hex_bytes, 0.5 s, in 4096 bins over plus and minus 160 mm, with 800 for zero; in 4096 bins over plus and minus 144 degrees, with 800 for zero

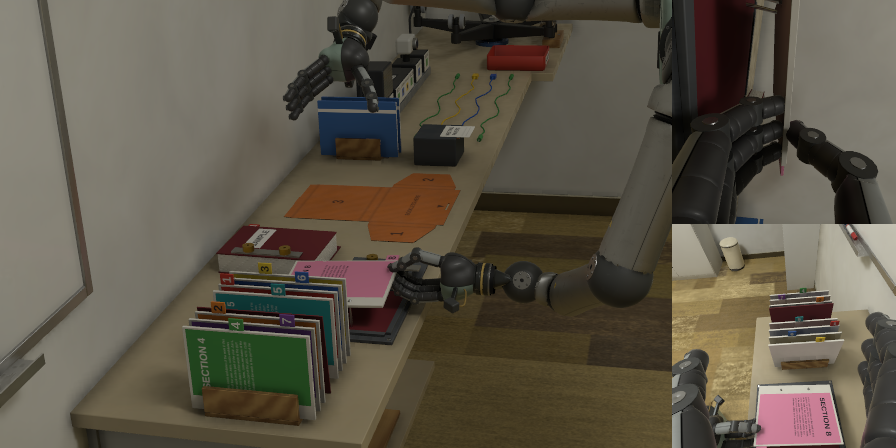R -41 545 1900, -24 48 -85, -96 1 27, 126, tips 0 -75 145, 23 74 147, 0 74 147, -23 74 147. L 60 876 1897, -97 -2 26, -1 -99 -14, 0, tips 0 10 145, 23 -7 146, 0 -7 146, -23 -6 145. Base. Camera 956, -2 38 93, 100 6 0

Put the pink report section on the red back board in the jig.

80080080080080080000080080080080080080080080080080080080082670D8308F0809830FE58009898ED80072B86380073186080073C85D800800800
